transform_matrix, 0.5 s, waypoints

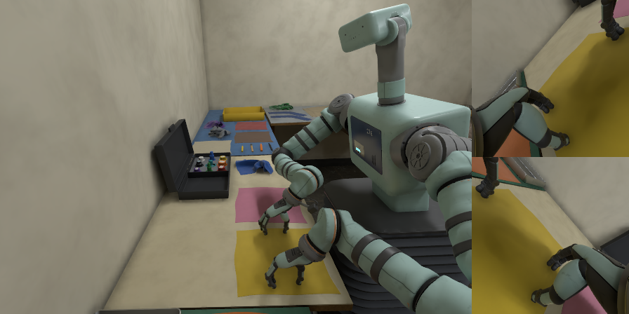R 393 52 16, 0 0 -100, 100 0 0, 49, tips 13 8 105, 17 70 106, 4 70 105. L 393 246 15, 0 0 -100, -100 0 0, 50, tips 13 -8 105, 18 -70 105, 4 -71 105. Base. Camera 493 706 548, 2 -93 -38, -100 -1 -4
right matrix: 0.000 1.000 -0.002 0.393 1.000 0.000 0.000 0.052 0.000 -0.002 -1.000 0.016; gripper: 0.049; thumb: 0.013 0.008 0.105; index: 0.017 0.070 0.106; middle: 0.004 0.070 0.105
left matrix: -0.003 -1.000 -0.002 0.393 -1.000 0.003 -0.002 0.246 0.002 0.002 -1.000 0.015; gripper: 0.050; thumb: 0.013 -0.008 0.105; index: 0.018 -0.070 0.105; middle: 0.004 -0.071 0.105
base: 0.000 0.000 0.000

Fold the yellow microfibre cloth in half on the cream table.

right matrix: 0.000 1.000 -0.001 0.394 1.000 0.000 0.002 0.052 0.002 -0.001 -1.000 0.014
left matrix: 0.000 -1.000 -0.003 0.393 -1.000 0.000 0.000 0.247 0.000 0.003 -1.000 0.011; thumb: 0.013 -0.008 0.104; index: 0.018 -0.070 0.106; middle: 0.004 -0.071 0.106
